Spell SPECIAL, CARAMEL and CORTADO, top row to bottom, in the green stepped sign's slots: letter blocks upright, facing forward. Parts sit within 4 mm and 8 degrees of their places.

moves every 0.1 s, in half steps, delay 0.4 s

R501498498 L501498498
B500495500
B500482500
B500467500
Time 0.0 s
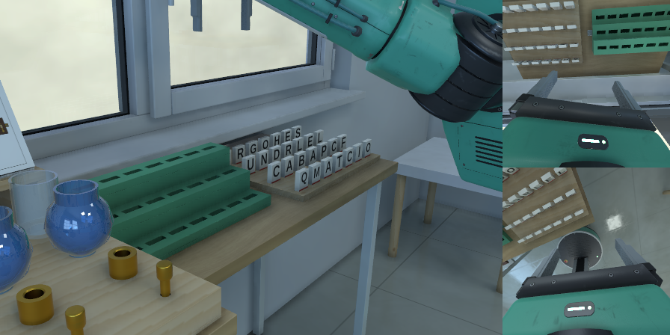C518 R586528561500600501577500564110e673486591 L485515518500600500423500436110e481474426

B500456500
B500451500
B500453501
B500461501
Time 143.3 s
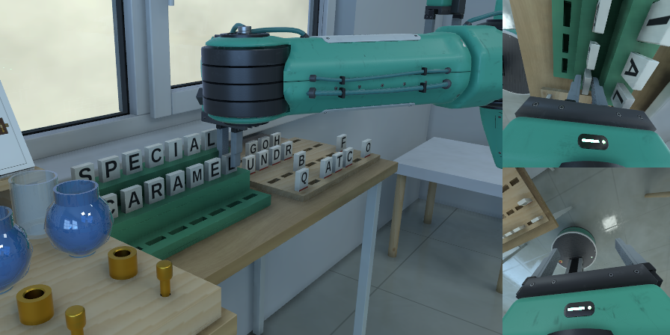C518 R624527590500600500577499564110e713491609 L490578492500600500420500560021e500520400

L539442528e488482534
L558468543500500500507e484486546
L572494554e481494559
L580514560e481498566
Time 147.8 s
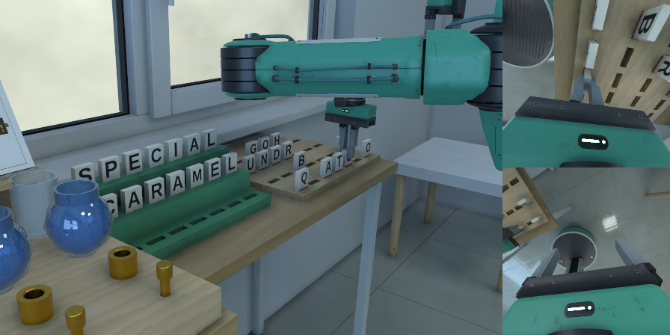C518 R624528590500600500577500564110e713492609 L559588544500600500420500560011e500526473

L469430458e486460453
L450458438e479478423
L438484423
L433500417
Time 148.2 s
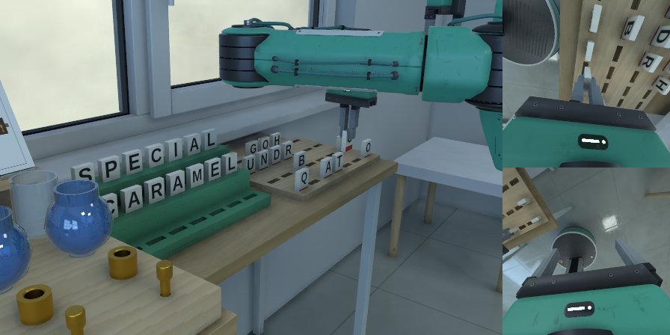C518 R624528591500600500577500564110e713491609 L557573542500600500420500560011e499518470

L433506417
L433510417
L433510417e504502388
L432508418
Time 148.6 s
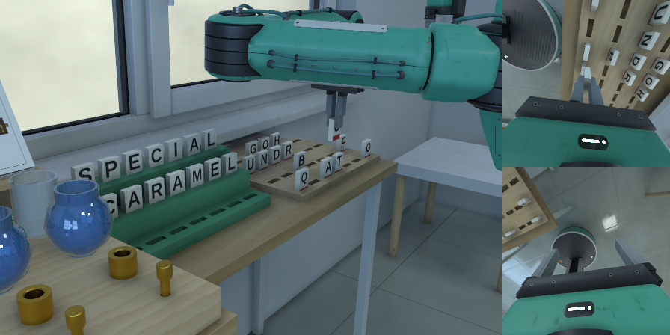C518 R624527590500600500577500564110e713492609 L545567527500600501420500560011e494516449

L433508420
L435510418
L435510418
L435508418
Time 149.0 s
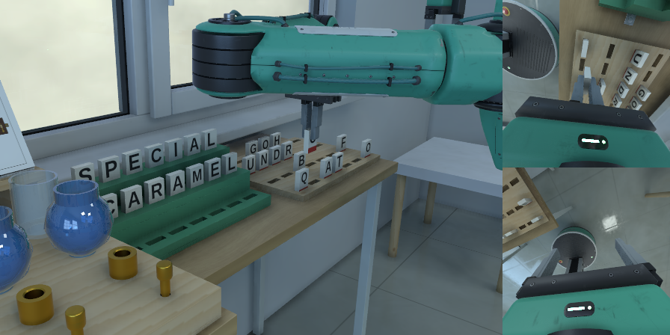C518 R624527590500600500577500564110e713491609 L529570509500600500420500560011e494517423

L433508420
L433508420
L433508417
L435508418500500500500
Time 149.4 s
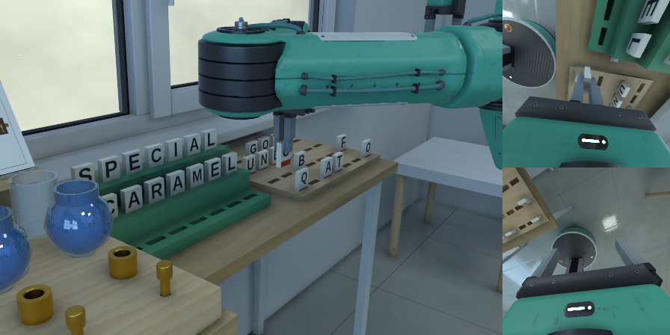C518 R624527590500600500577500564110e713491609 L514572491500600500420500560011e500519399

L435510418
L433508420
L433508420
L436508419
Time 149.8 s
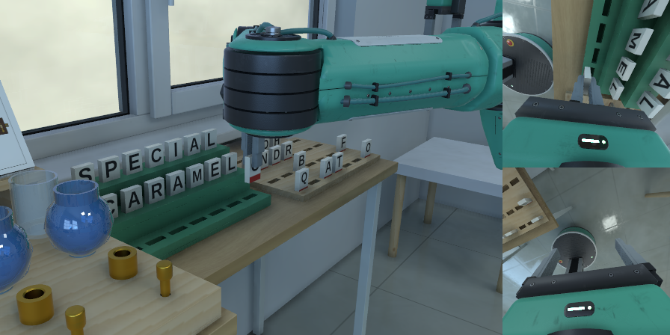C518 R624527590500600500577500564110e713491609 L498574473501600500420500560011e510519381

L435508418
Re497498500 L435508418e527502473
L435508418e522506479
L433508420
